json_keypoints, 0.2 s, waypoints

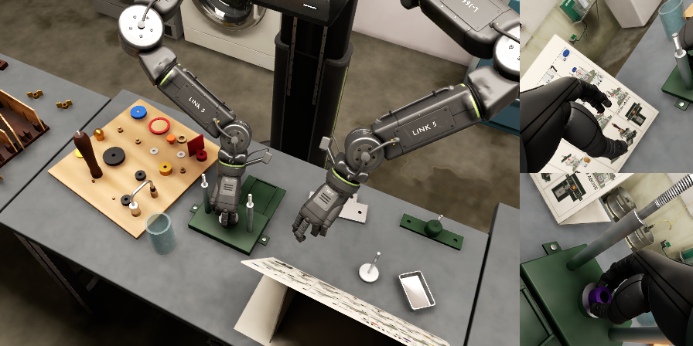R 488 40 46, 4 -10 -99, 94 34 1, 18, tips 13 22 105, 20 52 105, 5 54 105, -8 35 48, -18 35 43. L 496 240 173, 0 0 -100, -94 35 0, 50, tips 13 -8 105, 20 -70 106, 5 -71 105, -9 -34 56, -18 -33 50. Base. Camera 964 340 985, -53 -25 -81, -45 89 2
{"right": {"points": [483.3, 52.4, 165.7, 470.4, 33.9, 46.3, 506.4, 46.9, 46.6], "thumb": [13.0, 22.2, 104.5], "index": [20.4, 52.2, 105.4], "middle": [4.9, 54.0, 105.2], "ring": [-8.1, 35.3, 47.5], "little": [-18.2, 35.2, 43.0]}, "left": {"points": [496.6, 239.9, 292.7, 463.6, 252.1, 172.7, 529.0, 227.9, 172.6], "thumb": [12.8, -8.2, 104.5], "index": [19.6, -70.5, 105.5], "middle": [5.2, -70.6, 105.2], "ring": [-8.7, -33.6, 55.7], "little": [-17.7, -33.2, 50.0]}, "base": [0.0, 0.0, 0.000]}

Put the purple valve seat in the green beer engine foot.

{"right": {"points": [483.4, 52.4, 164.2, 476.2, 36.1, 44.8, 500.4, 44.9, 45.0], "thumb": [13.5, 21.6, 104.5], "ring": [-8.2, 35.1, 47.6], "little": [-18.0, 35.3, 43.0]}, "left": {"points": [497.0, 239.7, 292.5, 463.9, 252.1, 172.6, 529.6, 227.8, 172.4], "thumb": [12.9, -7.6, 104.5], "ring": [-8.7, -33.6, 56.0], "little": [-17.4, -33.3, 50.1]}}
